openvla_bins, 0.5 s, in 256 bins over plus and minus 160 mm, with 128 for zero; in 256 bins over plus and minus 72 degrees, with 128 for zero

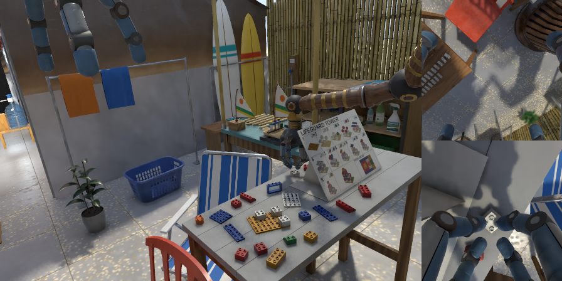R 391 109 1335, 9 94 33, -24 -30 92, 30, tips 0 -25 179, 24 0 178, 0 25 178, -25 0 179. L -198 -105 382, 10 94 33, 77 -28 57, 195, tips 0 110 179, 110 0 179, 0 -110 179, -110 0 179. Base. Camera 642, -10 -94 -33

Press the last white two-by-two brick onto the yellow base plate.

130 145 134 128 128 128 40 128 128 128 128 128 128 128 128 128 128 128 128 128 128 128 128 128 128 255 128 128 128 128 128 128 128 128 128 128 128 128 128 128 128
